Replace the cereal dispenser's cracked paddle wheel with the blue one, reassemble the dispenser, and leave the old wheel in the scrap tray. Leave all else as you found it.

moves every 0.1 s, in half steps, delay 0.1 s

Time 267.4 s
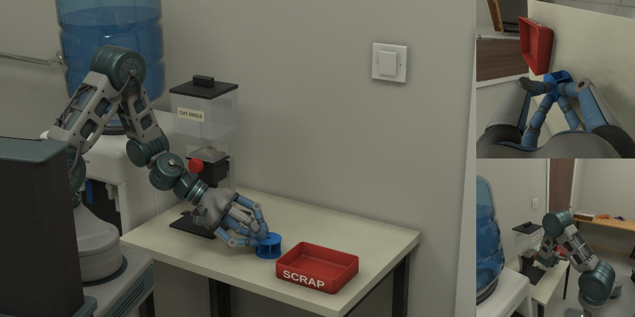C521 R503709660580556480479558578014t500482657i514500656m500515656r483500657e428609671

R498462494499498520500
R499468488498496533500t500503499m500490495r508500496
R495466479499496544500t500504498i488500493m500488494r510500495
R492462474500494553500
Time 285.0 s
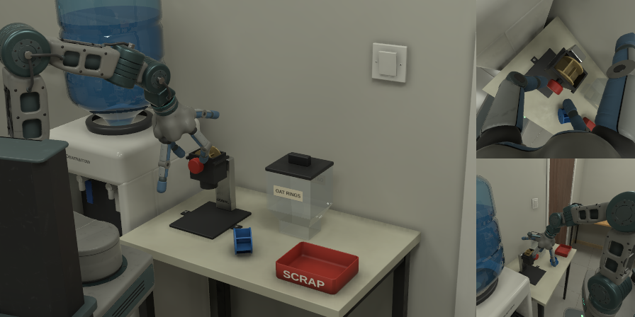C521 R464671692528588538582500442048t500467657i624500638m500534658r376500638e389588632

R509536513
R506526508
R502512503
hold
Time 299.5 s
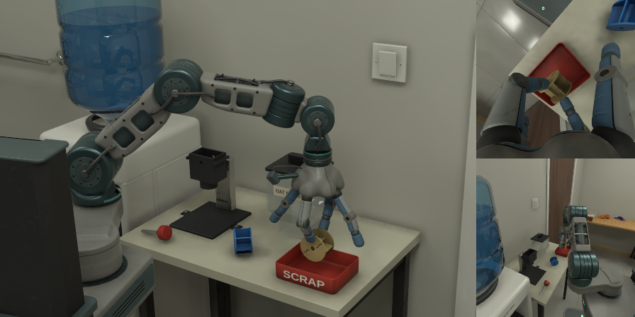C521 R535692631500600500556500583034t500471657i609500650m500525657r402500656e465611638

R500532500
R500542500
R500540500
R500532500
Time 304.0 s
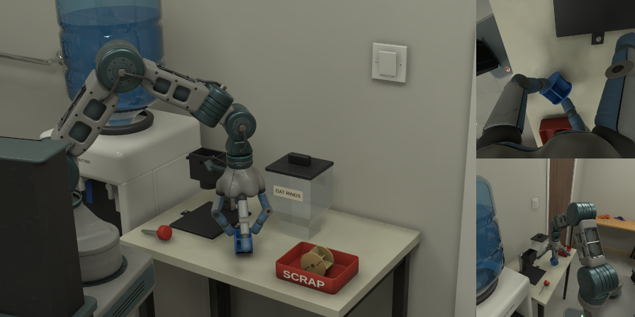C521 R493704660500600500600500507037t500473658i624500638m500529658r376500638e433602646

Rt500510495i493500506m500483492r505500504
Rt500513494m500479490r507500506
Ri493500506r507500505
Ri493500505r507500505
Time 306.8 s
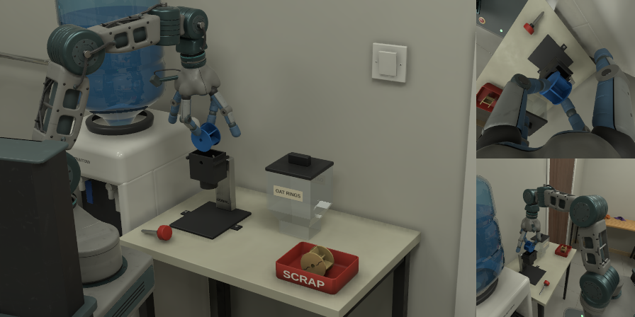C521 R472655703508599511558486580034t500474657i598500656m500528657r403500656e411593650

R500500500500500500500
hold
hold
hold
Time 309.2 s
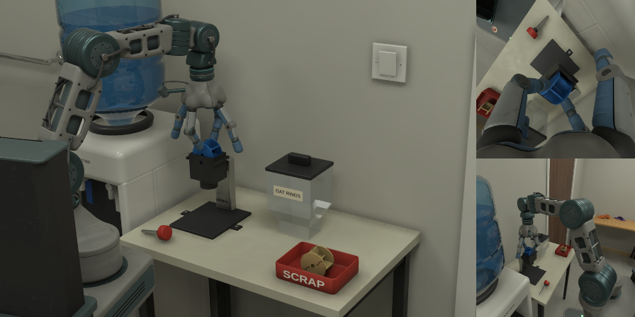C521 R473667704500600500558499582034t500474657i598500656m500528657r403500656e417597657

R499518498t500509496i499500500m500484493
R500510500t500503499m500495498
Rt500499500i501500500m500501500
Rt500497500i501500500m500503500
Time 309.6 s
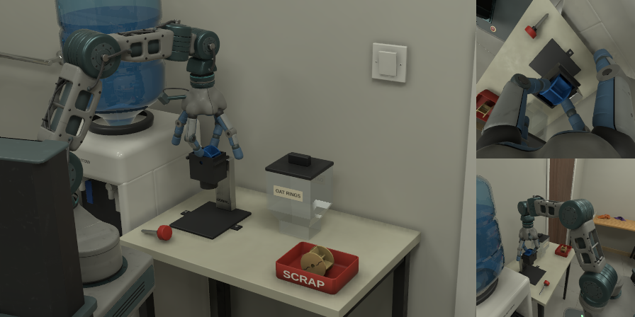C521 R472669704500600501558499582037t500474657i598500656m500529657r403500656e417597657

Rt500495500m500505500
Rt500493500i512500493m500505500r488500493
Rt500495500i515500491m500503500r485500492
R500496500i515500491r481500488
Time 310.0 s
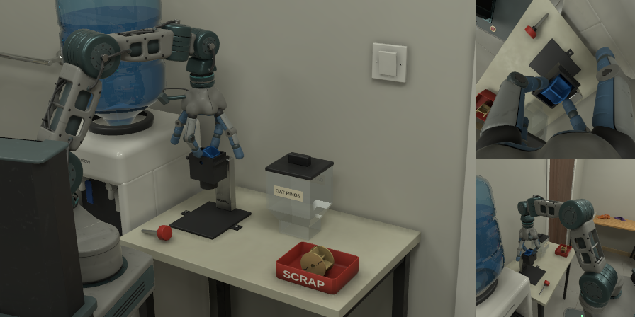C521 R472669704500600501558499582048t500467657i607500651m500534657r394500651e417597657

R500478500i514500490r485500490
R497460495i511500491r489500492
R481458472r493500494
R464468445i505500496
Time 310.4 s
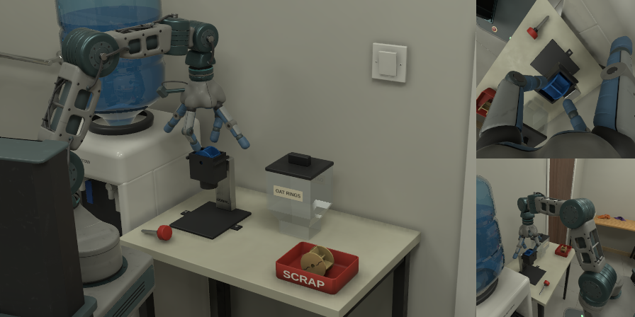C521 R471663702501600501558499582049t500466657i621500641m500534657r378500640e415595655

R450490428501500504500r498500498
R445516424503500508500
R445542431505500511500r499500499
R448560439505500511500
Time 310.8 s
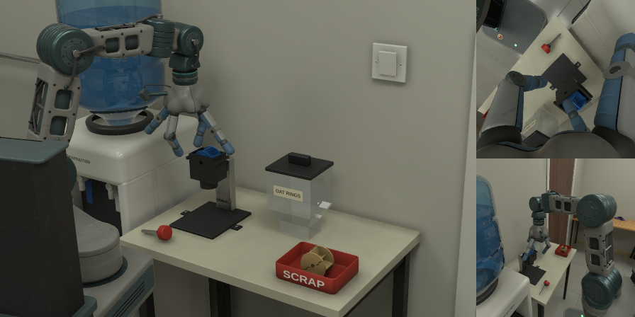C521 R459666687496600504558499582049t500466657i624500639m500534657r377500639e404591643

R455578453504500509500e480500468
R463588467504500509500
R471594479506500508500
R478598489505500507500
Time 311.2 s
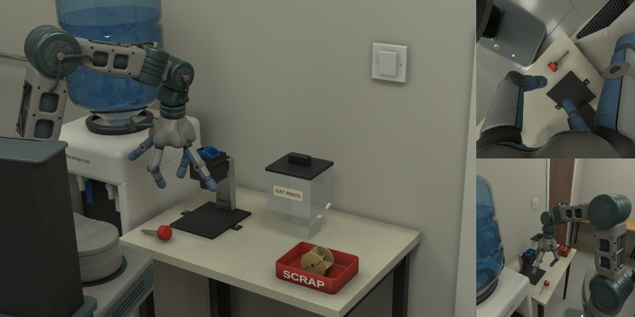C521 R451681679490599507558500582049t500466657i624500638m500534657r376500638e402591639

R482596495505500507500
R486590500505500507500
R492572503505500507500
R495550503503500505500
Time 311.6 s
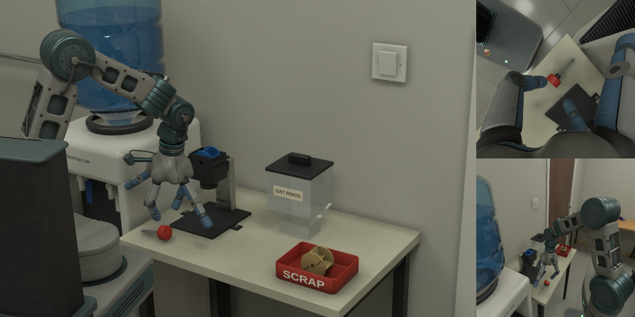C521 R448701679485598510557500582049t500466657i624500638m500534657r376500638e408594641

R498524501
hold
hold
hold
R496514498
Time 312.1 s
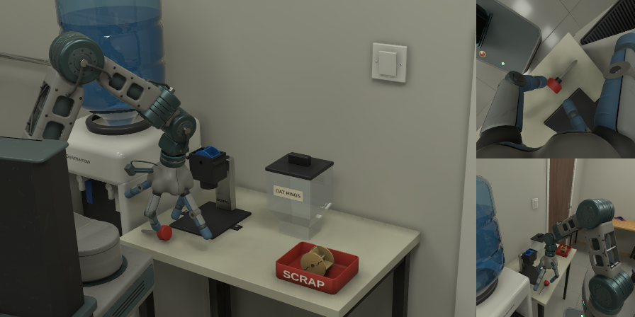C521 R447706679483598512558500582049t500466657i624500638m500534657r376500638e412596643

R492528496501502502500
R493534497e513514501
R496530501
R498518501
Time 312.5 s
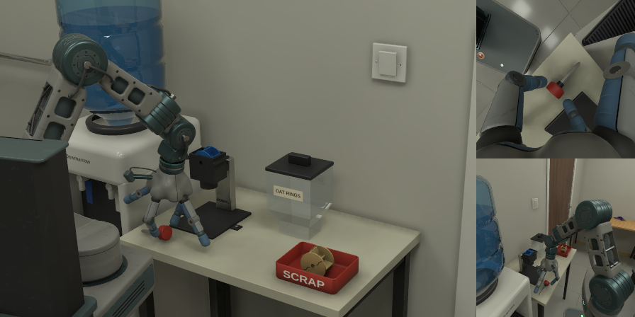C521 R446711679482598512558500581049t500466657i624500638m500534657r376500638e414597644

hold
hold
Rt500504500m500495500
hold
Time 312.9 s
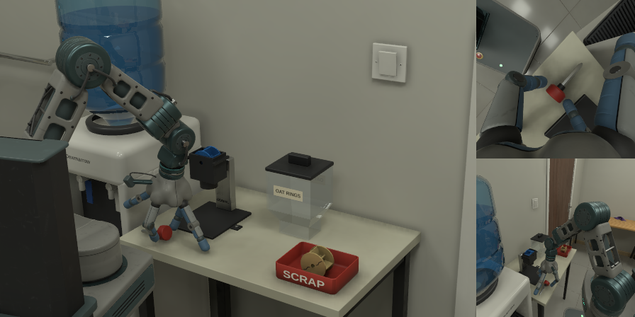C521 R446713679483598512558500581049t500466657i624500638m500534657r376500638e415598644

Rt500504500
Rt500504500m500495500
Rt500504500
Rt500504500m500495500
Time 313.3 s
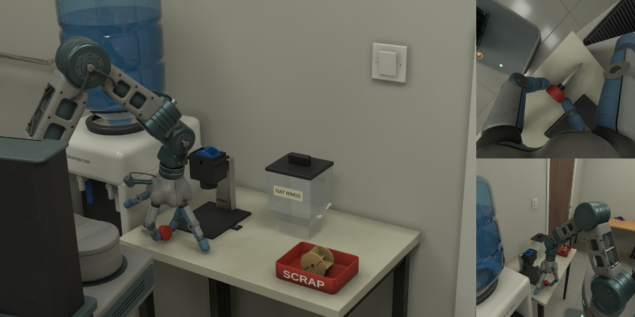C521 R446713679483598512558500581036t500472657i624500638m500527657r376500638e415598644

Rt500504500m500495500
Rt500504498m500492497
Rt500515492i497500502m500476487r503500502
Rt500525486i494500505m500462475r506500505
Rt500527484i493500506m500459471r507500506
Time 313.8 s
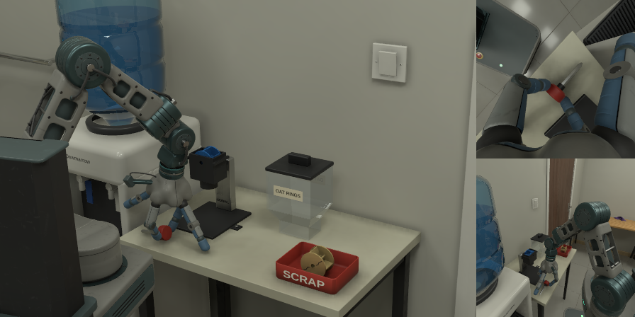C521 R446713679483598512558500581030t500475656i622500640m500524657r378500640e415598644

Ri493500505m500459471r507500505
Ri493500505r507500505
Ri493500505r507500505
Ri493500505r507500505
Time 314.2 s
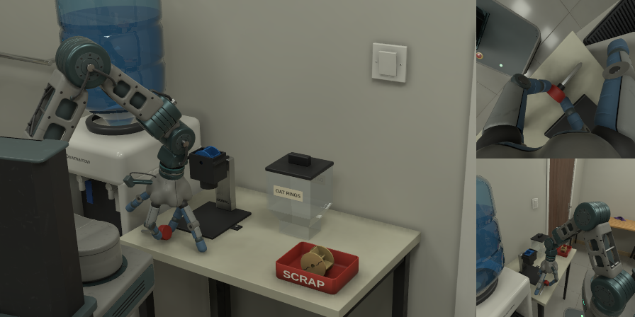C521 R446713679483598512558500581029t500476655i614500646m500524657r386500646e415598644

R500496500i493500505r507500505
R498478501500502500500t500526486i493500504r507500505
R497462499500504500500i493500504r507500504
R499462498500516500500
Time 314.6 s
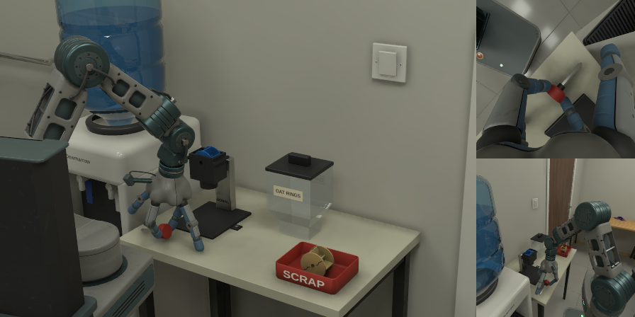C521 R446711679483598512559500581029t500476655i606500651m500524657r393500651e414597643

R501468497503528501500i494500503r504500502
R498466494504540502500r505500502
R496460491504548502500
R498452490505554504500i498500501m500459470r504500502
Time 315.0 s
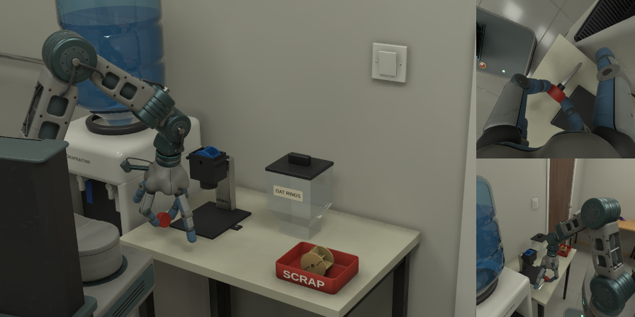C521 R446702678486597518576499565029t500476656i599500655m500524657r399500654e406592638

R499448488506558505500
R502448489507560507500
R506450491508560509500
R511452495510558510500
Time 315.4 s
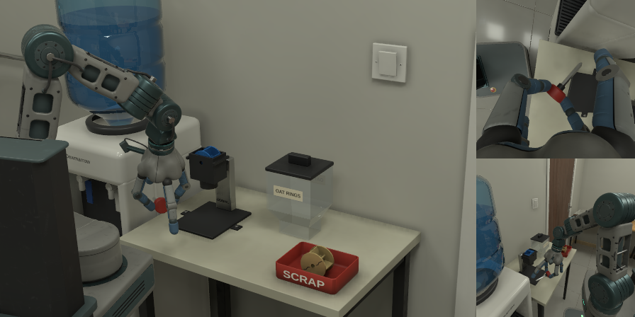C521 R446691676493596527597500526029t500476656i598500656m500524657r402500656e396589634

R516456499512558511500
R521460502512558511500
R523464506512556514500
R526470509513554515500
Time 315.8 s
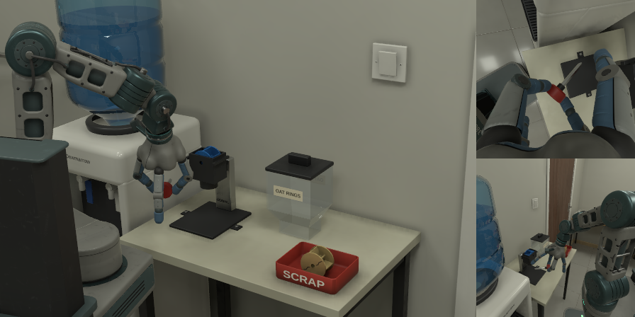C521 R449682676499593537598507483029t500476656i598500656m500524657r402500656e391588634

R524476510513550515500
R521482510511542512500
R517486510510534510500
R513492508507524507500
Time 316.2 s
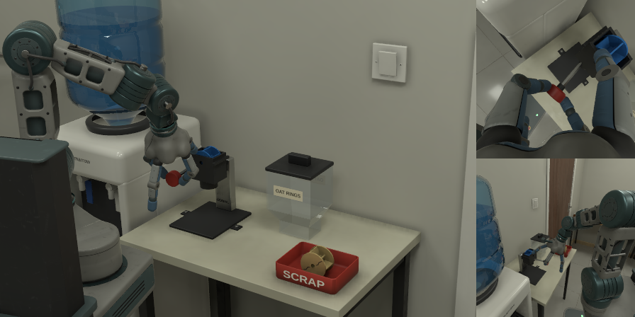C521 R454677678504590543587518454029t500476656i598500656m500524657r402500656e392588635

R508494504506516505500
R504496502
hold
hold
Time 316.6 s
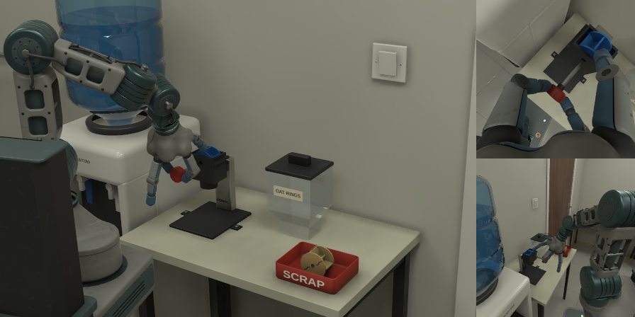C521 R456676680506588547579524444029t500476656i598500656m500524657r402500656e392588636

hold
R501500502
R503500505500498500500
R506500508
R507500510500498500500
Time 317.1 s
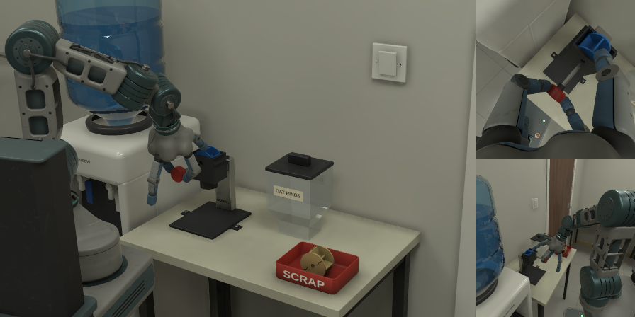C521 R456676680505588547580524445029t500476656i598500656m500524657r402500656e393588636

R507500510
R506500508
R507500507
R506500508
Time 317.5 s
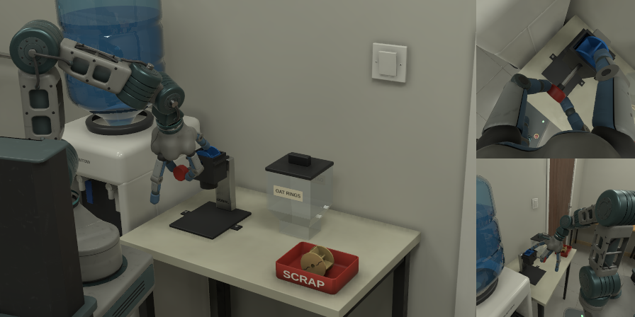C521 R458676682505588547580524446029t500476656i598500656m500524657r402500656e395588637

R507500510
R506500508t500525486m500458469r501500500
R506500508
R507500510
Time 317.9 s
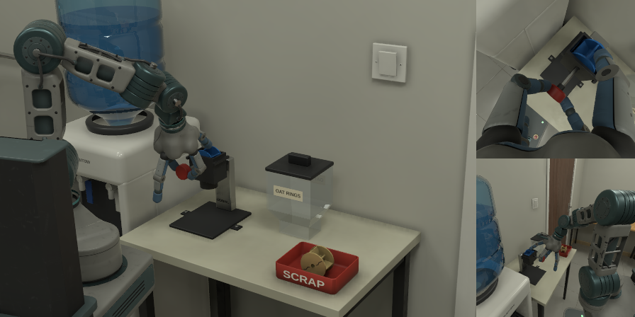C521 R459676684505588547580524445029t500476656i598500656m500524657r403500656e396588637

R507498510
R507498510
R506500508
R506500508
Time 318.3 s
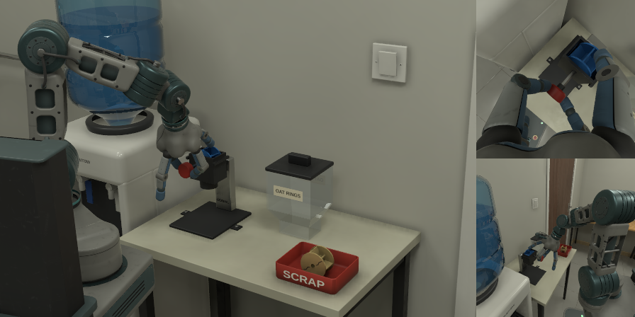C521 R461676686505588547580524445029t500476656i598500656m500524657r403500656e398588637

R507500510
R507500510
R507500507
R506498508
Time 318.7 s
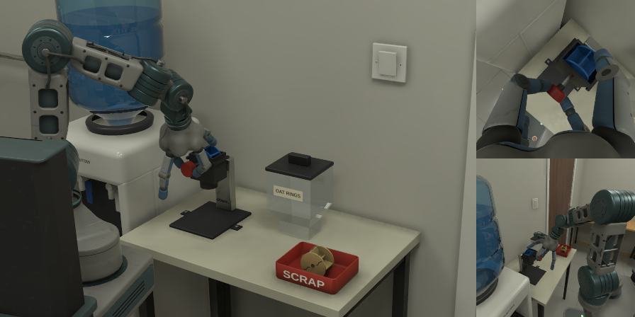C521 R462676688505588547580524445029t500476656i598500656m500524657r403500656e400588638

R507498510
R507500510
R506500508
R506500508
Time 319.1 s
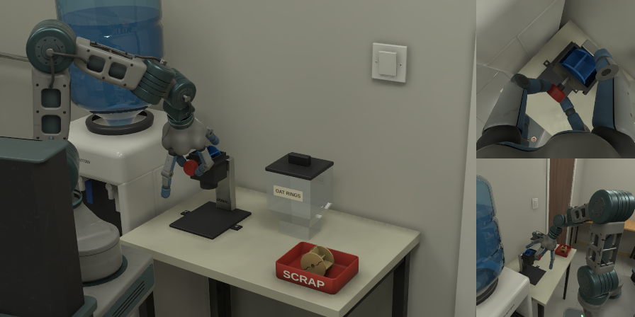C521 R463676690505588547580524445029t500476656i598500656m500524657r403500656e401588639

R506500508
R507500510
R507498510
R506498508
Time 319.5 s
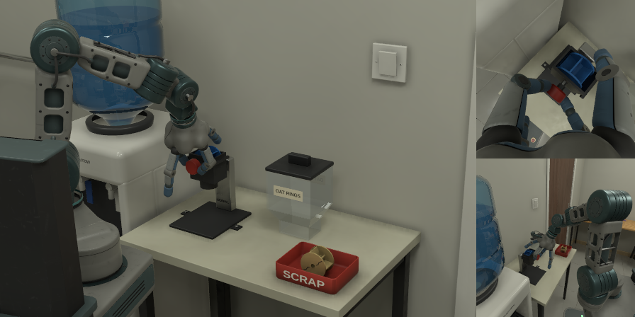C521 R465676692505588547580524445029t500476656i598500656m500524657r403500656e403588639

R506500508
R506500508
R505500507
hold
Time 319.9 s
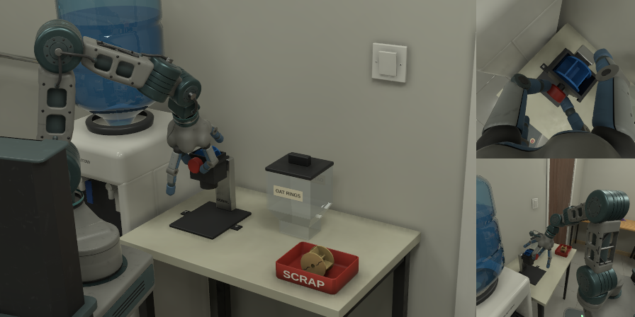C521 R466676694505588546580524445029t500476656i598500656m500524657r403500656e405588640

hold
R503500505t500513494m500476487
Rt500501500m500501500
Rt500498500m500502500
Rt500496500m500504500
R504500502t500490500i508500496m500509499r492500496
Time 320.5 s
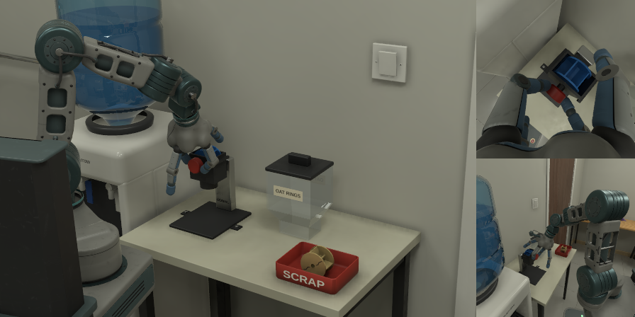C521 R466676694505588547580524445034t500474656i598500656m500527657r403500656e405589640

Rt500489501i515500491m500510500r485500492
Rt500494501i520500487m500507500r481500488
Rt500498501i514500490r483500489
Ri511500492r487500490
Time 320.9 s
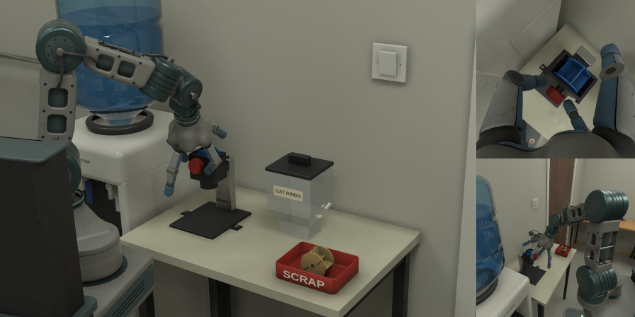C521 R466676694505588547580524446053t500464657i614500646m500536657r388500647e405589640

Ri508500494
R500498500r496500496
R499482496
R502460492t500495500i501500499m500504500
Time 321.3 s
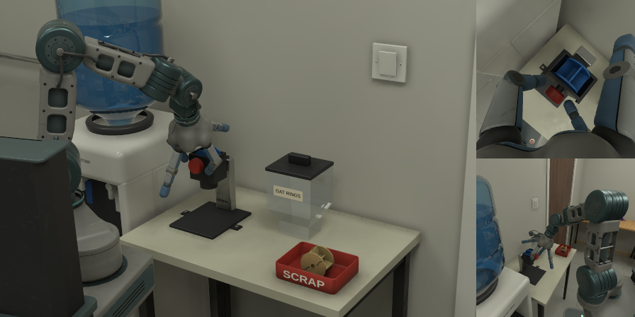C521 R466676694505588547580524445054t500464657i623500639m500537657r377500639e404588640

R526448485501500494500m500505500r499500499
R557452477504502488500
R584462473505502482500
R597470472504502481500
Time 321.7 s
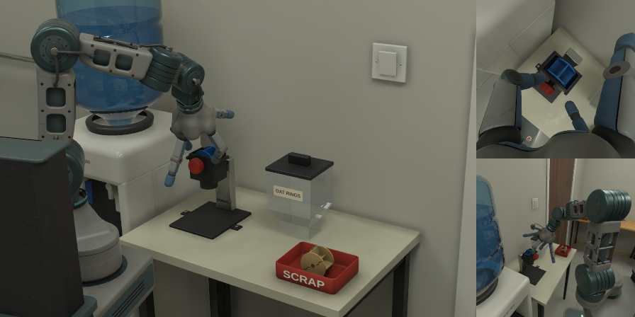C521 R474665690511587548581520445063t500459657i624500639m500541657r376500639e406588640

R604478474502502482500
R606484477503502483500
R606490477503502483500
R607494479505502482500
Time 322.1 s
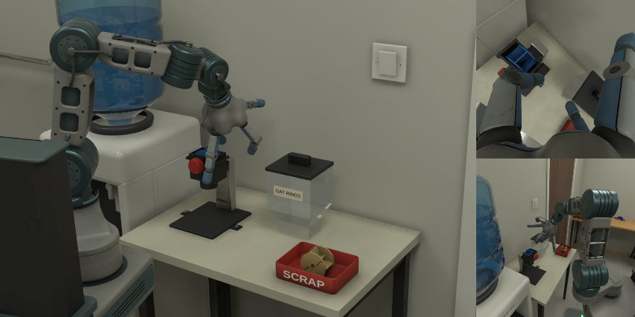C521 R494661686521584549582511445064t500459657i624500639m500541657r376500638e415589641

R606498480504504481500
R602504485502504482500e559520493
R582510492503502486500
R557514497
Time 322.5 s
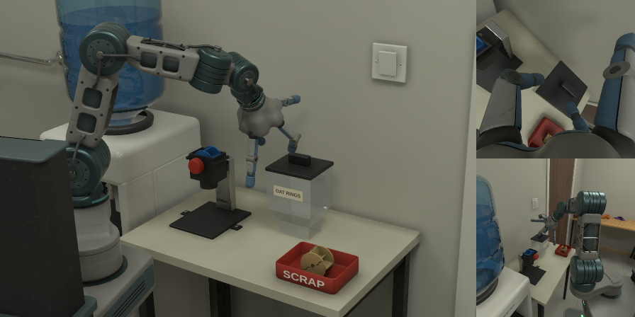C521 R519661682534580550582501443064t500459657i624500639m500542657r376500638e433593641

R533510499501502497500
hold
R498498501
hold
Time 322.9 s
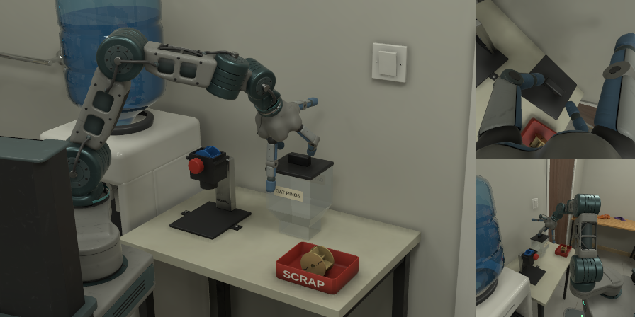C521 R526663681535579550582500443064t500459657i624500639m500542657r376500638e437594641

hold
R502508503
R507520507
R510528510500498500500
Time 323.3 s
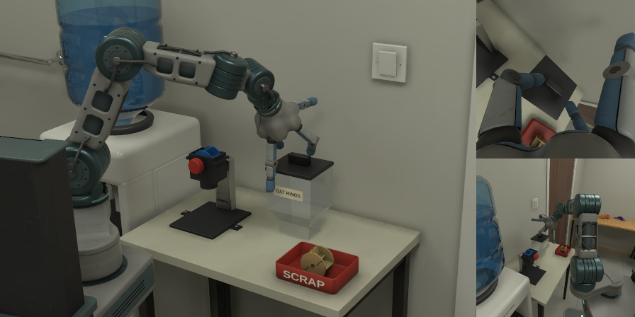C521 R526664682536579550582500443064t500459657i624500639m500542657r376500638e437594641

R509528513
R508526511
R508524509
R505516507
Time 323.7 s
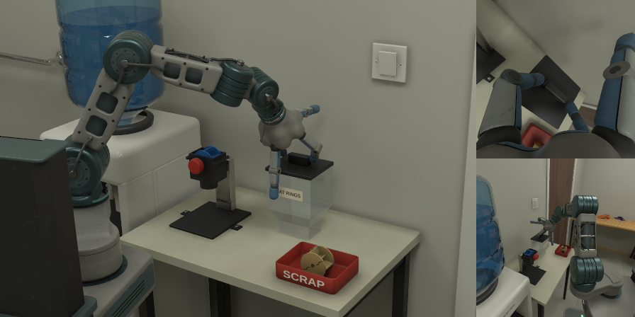C521 R528670684535579551582500443064t500459657i624500639m500542657r376500638e441596642

hold
hold
Rt500503500m500497500
Rt500504500m500496500
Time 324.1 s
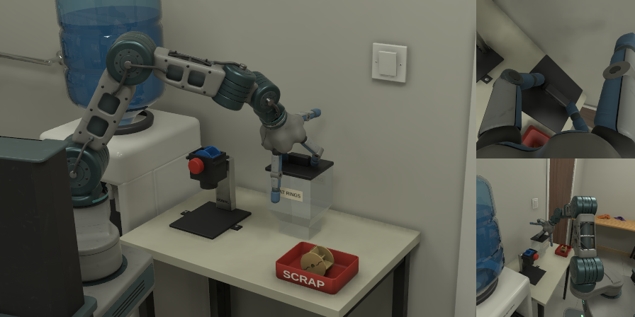C521 R528671685535579551582500443064t500459657i624500639m500541657r376500638e441596642

Rt500504500m500496500
Rt500504500m500496500
Rt500504500m500496500
Rt500504500m500501500
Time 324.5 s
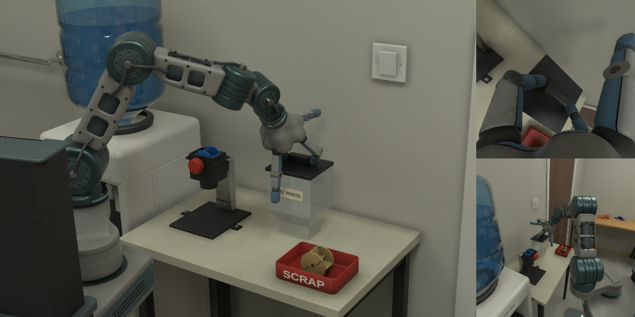C521 R528671685535579551582500443054t500464657i624500639m500538657r376500638e441596642

Rt500502499m500496499
Rt500514494i498500502m500477491r502500502
Rt500524489i495500504m500461481r505500505
Rt500528486i493500506m500456475r507500506
Ri493500505r507500506
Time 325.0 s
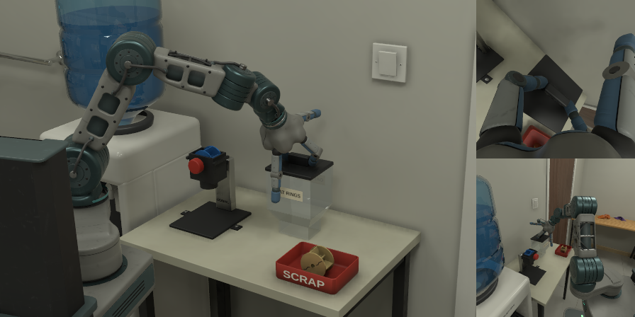C521 R528671685535579551582500443050t500467656i622500640m500536657r378500640e441596642

Ri493500505r507500506
Ri493500505m500456475r507500505
Rt500527487i493500505
Ri493500505r504500503
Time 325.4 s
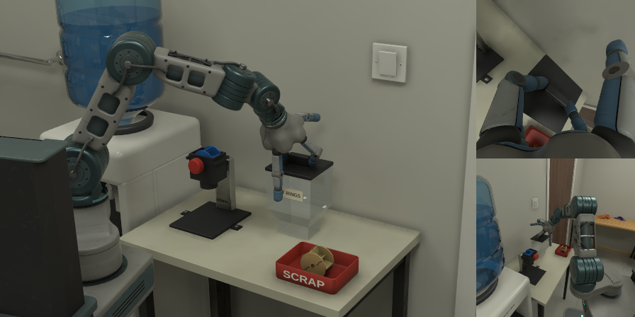C521 R528671685535579551582500443049t500467656i612500648m500535657r388500648e441596642

R501498497i493500504r506500504
R501482497i493500504
R499462498i494500503r502500501
R485442493i494500503r501500500
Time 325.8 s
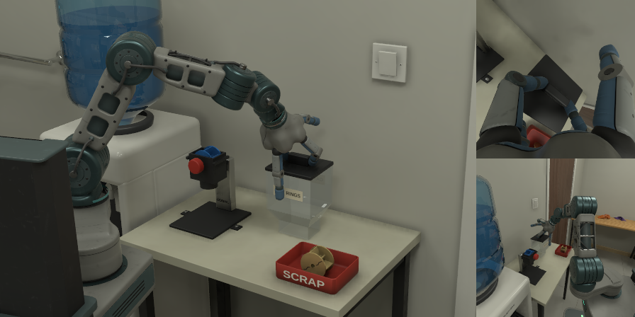C521 R528669684535579551582500443049t500467656i604500653m500535657r394500652e440596642

R471428483
R454420476i496500502m500456474r503500502
R445414477r505500503
R437412483
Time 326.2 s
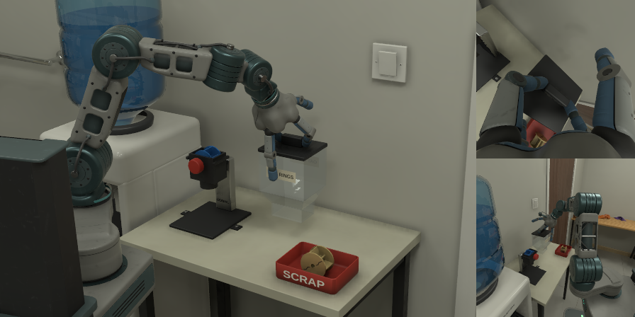C521 R521654681535579551582500443049t500467656i599500655m500535657r395500653e430591641

R433412488r502500501
R432416496
R429418506
R428420519
